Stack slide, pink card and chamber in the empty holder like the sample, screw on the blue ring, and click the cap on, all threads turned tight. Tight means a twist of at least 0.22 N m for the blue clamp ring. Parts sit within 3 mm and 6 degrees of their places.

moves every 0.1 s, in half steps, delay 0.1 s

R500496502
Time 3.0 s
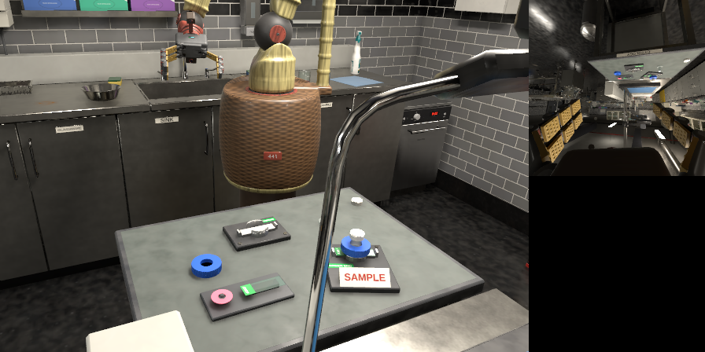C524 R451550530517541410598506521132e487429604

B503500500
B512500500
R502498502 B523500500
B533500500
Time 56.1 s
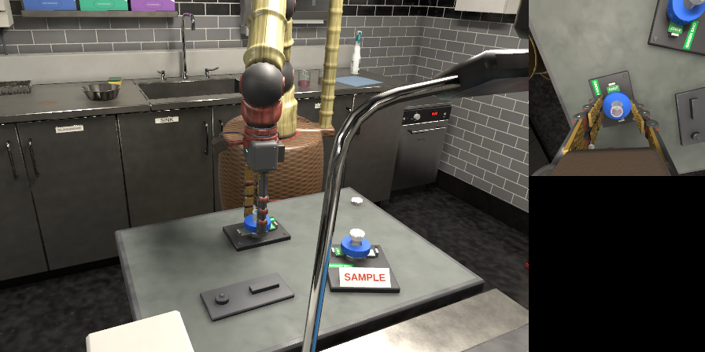C524 R500606437500600500506500400054e503473522

R497496505498614498500
R497496505498614500504
R499496504498614500500
R499496504498614500500
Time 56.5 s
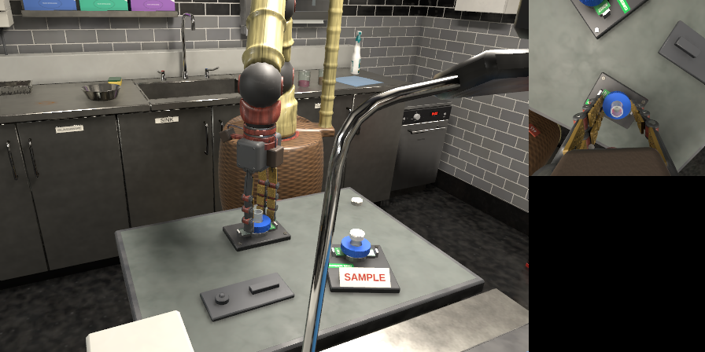C524 R500606437501600500434501425054e503473522

R499496504498614500500
R497496505498614500500
R497496505500614500500
R499496504500614500500
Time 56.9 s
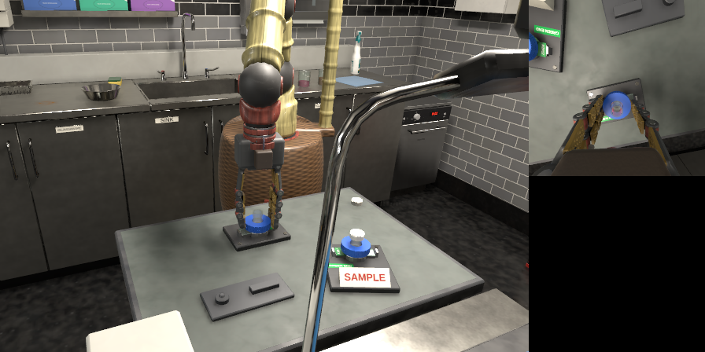C524 R500606437501600500400501494054e503473522

R499496504500614500500
R499496504500614500500
R499496504500614500500
R499496504500614500500
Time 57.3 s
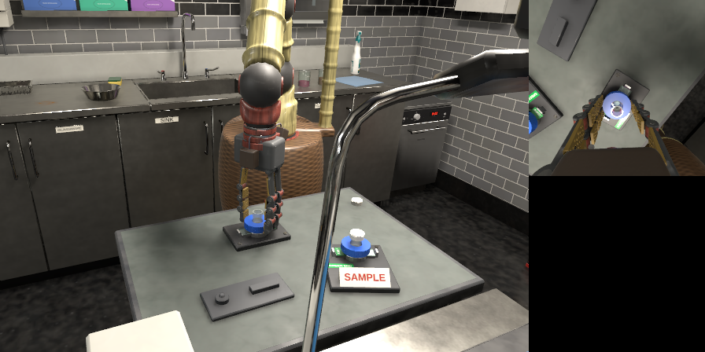C524 R500606437500600500425500566054e503473522

R499496504500614500500
R499496504500614500500
R499496504498614500500
R499496504498614500500
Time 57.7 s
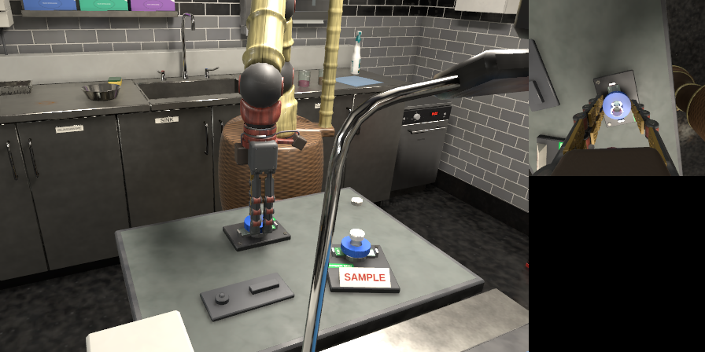C524 R499606437500600500493500600054e503473522

R499496504498614500500
R499496504498614500500
R499494504498614500500
R499494504498614500500
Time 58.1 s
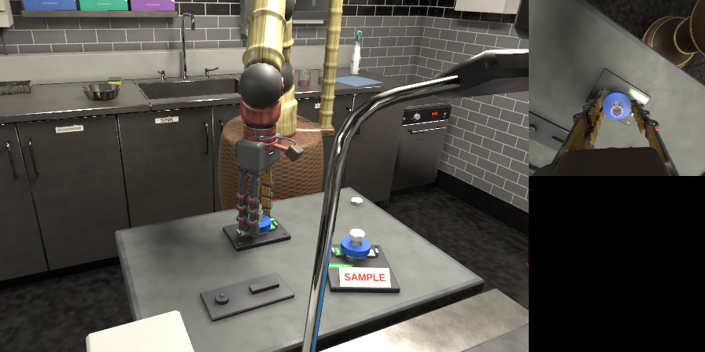C524 R499606437500600501566499575054e503473522

R499494504498614500500
R499494504498608500500
R499494504498572500500
Re502522502
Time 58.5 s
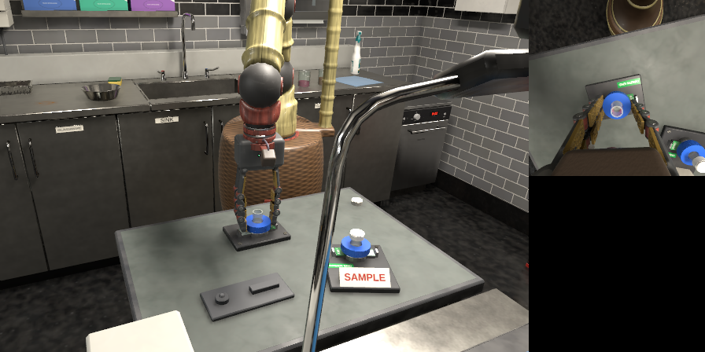C524 R499606437501600500599500517054e503473523

R499494504500506502500
hold
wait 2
R499494504500500502511
hold
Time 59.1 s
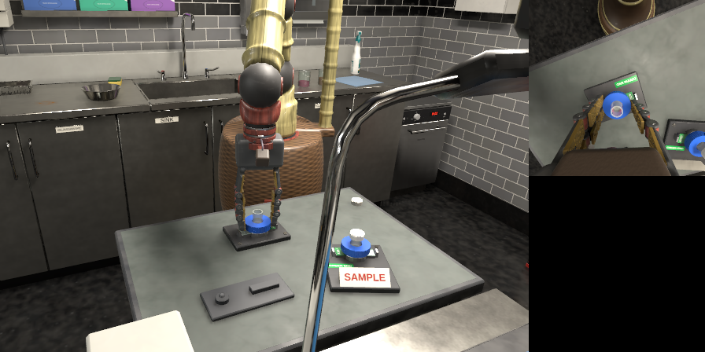C524 R499606437500600500599500514054e503474523

hold
hold
hold
Re499516492
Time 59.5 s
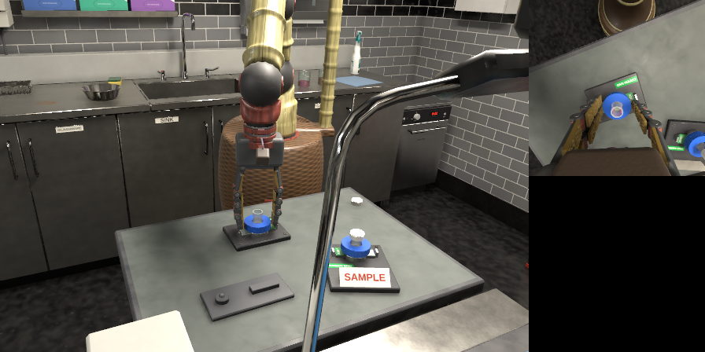C524 R499606437500600500599500514065e503473523

R498498500500474500500
R498498500500430500500
R498498502500394500500
R500498502502380500500
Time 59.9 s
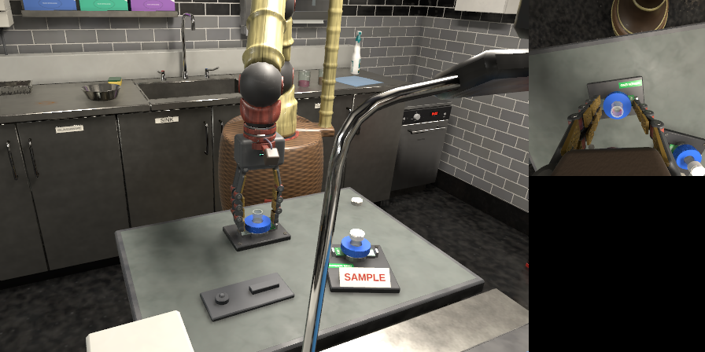C524 R499606437500600500585500552065e503474523

R500498502502376500500
R498498502500376500500
R498498502500378500500
R499498504500378500500
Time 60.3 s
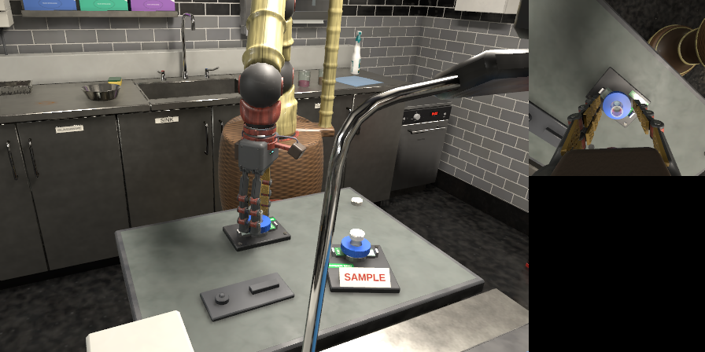C524 R499606437500600500517500599065e503474523

R500496502500378502500
R498498502500378502500
R498496502500402500500
R498498502500448500500
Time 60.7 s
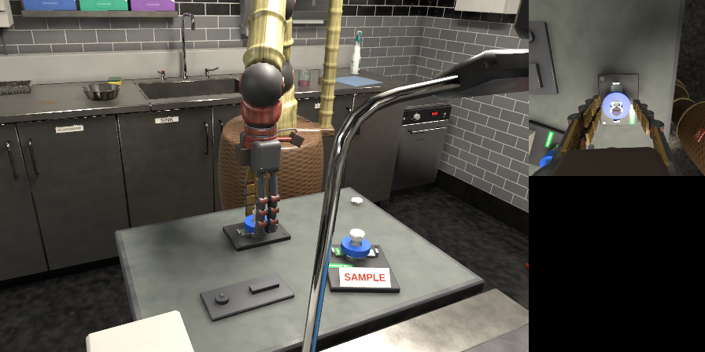C524 R499607437500600500441500581065e503474523

R498496500500484500500
hold
hold
R501498504500502500482
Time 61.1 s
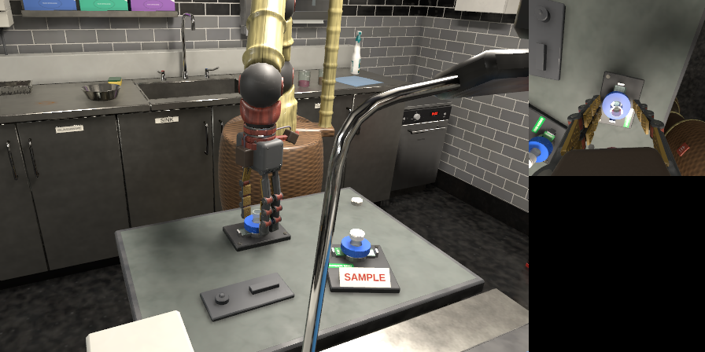C524 R499606437500600500435500576065e503474523

hold
hold
hold
hold
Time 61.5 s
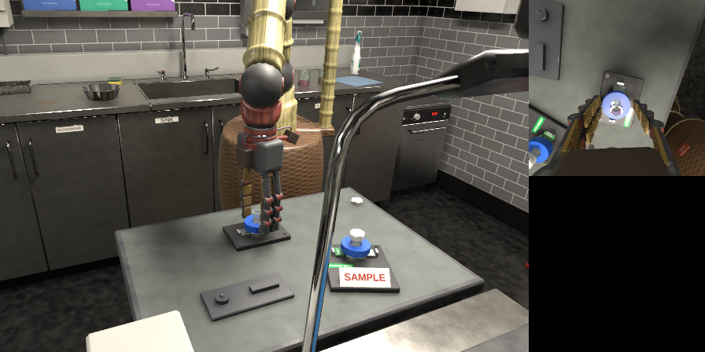C524 R499607437500600500436500576063e503474523

hold
hold
hold
R498496502500506500500
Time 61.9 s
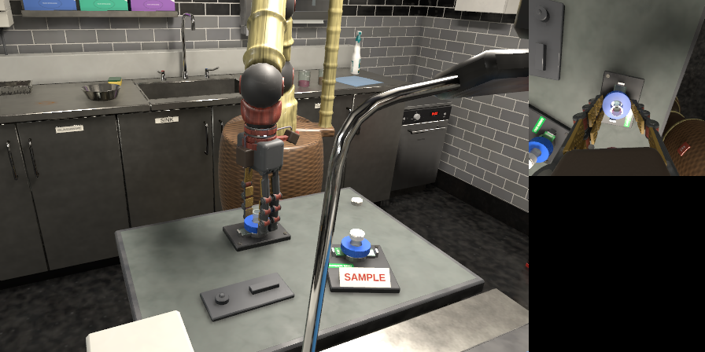C524 R500607437500600500436500576054e503474523

R498496502500540500500
R498496502500578500500
R496496503500602500500
R496496503498606498500
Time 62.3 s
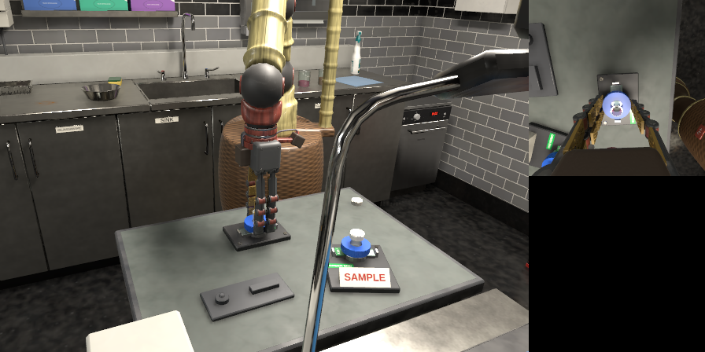C524 R500607437500600500475500597054e503474523

R496496503498606498500
R496496503498608500500
R496496503498608500500
R496496503498604500504
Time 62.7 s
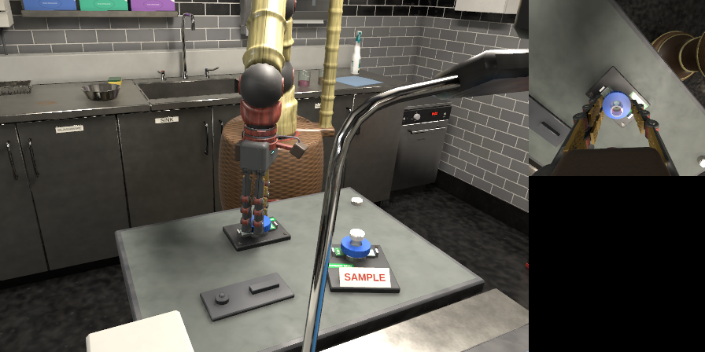C524 R500607437500600501544499590054e503474523

R495496505498570500500
R497498505498532500500
hold
hold
